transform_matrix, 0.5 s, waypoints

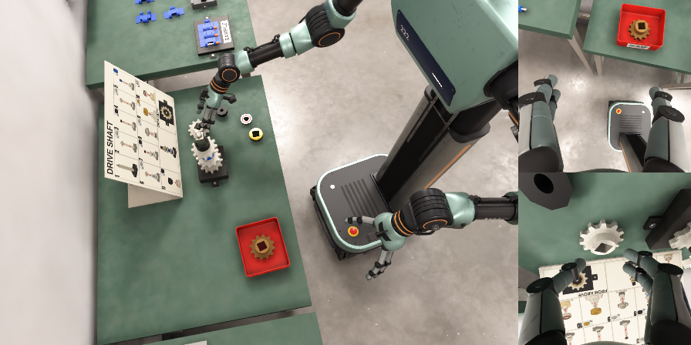R 627 -349 66, 60 8 -80, 6 99 14, 54, tips 0 -36 145, 12 35 147, -12 35 146. L 330 280 203, 50 0 -87, 0 -100 0, 126, tips 0 75 145, 12 -74 147, -12 -74 147. Base. Camera 578 391 1155, -7 -39 -92, -94 32 -7
right matrix: -0.799 0.056 0.599 0.627 0.127 0.989 0.076 -0.349 -0.588 0.136 -0.797 0.066; gripper: 0.054; thumb: 0.000 -0.036 0.145; index: 0.012 0.035 0.147; middle: -0.012 0.035 0.146
left matrix: 0.867 -0.002 0.499 0.330 -0.002 -1.000 -0.001 0.280 0.499 0.000 -0.867 0.203; gripper: 0.126; thumb: 0.000 0.075 0.145; index: 0.012 -0.074 0.147; middle: -0.012 -0.074 0.147
base: 0.000 0.000 0.000

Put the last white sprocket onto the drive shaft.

right matrix: -0.798 0.072 0.598 0.647 0.140 0.988 0.068 -0.348 -0.586 0.138 -0.798 0.033; gripper: 0.043; thumb: 0.000 -0.029 0.145; index: 0.012 0.028 0.147; middle: -0.012 0.028 0.147
left matrix: 0.867 -0.002 0.499 0.331 -0.001 -1.000 -0.002 0.280 0.499 0.001 -0.867 0.203
